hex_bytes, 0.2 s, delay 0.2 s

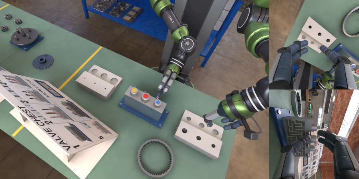R 125 540 336, -48 -7 -87, 19 -98 -2, 20, tips 0 -19 146, 12 18 146, -12 18 147. L 286 488 187, 3 100 -1, -100 3 -1, 33, tips 0 25 146, 12 -24 147, -12 -24 147. Base. Camera 1490, 3 84 53, 100 -4 0

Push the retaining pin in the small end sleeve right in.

7FC8027FC800800800D6D800800800800800800800800800800800800800800800BDC800800800800800800800800800800800800
